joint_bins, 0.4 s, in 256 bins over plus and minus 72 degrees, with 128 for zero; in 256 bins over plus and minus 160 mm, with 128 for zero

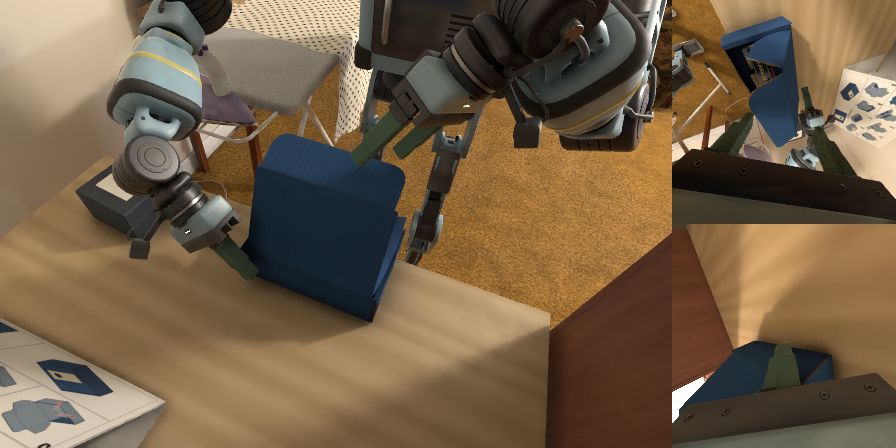R joints 71 28 -81 47 124 -54 0, 589 -166 65, 13 70 -70, -4 -70 -71, 0. L joints 57 6 -33 99 52 -102 113, 482 -5 272, 15 -52 -84, 82 -41 40, 82. Torso joints 507. Base. Camera 838 43 565, -60 -17 -78, -33 94 4

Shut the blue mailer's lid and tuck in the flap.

128 128 128 128 128 128 128 0 147 106 122 79 132 126 159 189 128 128 128 128
